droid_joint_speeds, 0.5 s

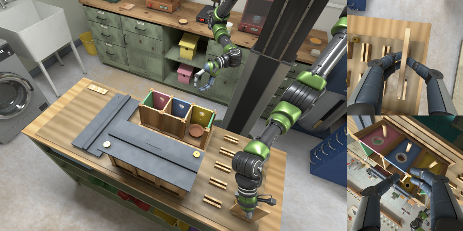R joints -42 -45 136 -80 -79 -69, 344 -238 235, 69 -17 -71, -42 70 -58, 22, tips 0 -20 145, 12 19 147, -12 19 146. L joints -9 43 43 -36 -62 -158, 725 226 152, -18 40 -90, 97 22 -9, 3, tips 0 10 145, 12 -10 147, -12 -10 147. Torso joints 792. Base. Camera 1060 54 936, -53 -33 -78, -56 82 4

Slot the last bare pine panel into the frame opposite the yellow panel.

[0.00, 0.00, 0.00, 0.00, 0.00, 0.00, 0.83, 0.000, 0.000, 0.000, 0.000, 0.000, 0.000, 0.000, 0.000, 0.000, -0.26, -0.19, 0.70, 0.00, -0.57, -0.11, 1.00, 0.000, 0.000, 0.000, 0.000, 0.000, 0.000, 0.000, 0.002, -0.001, 0.000, 0.000, 0.000, 0.000]
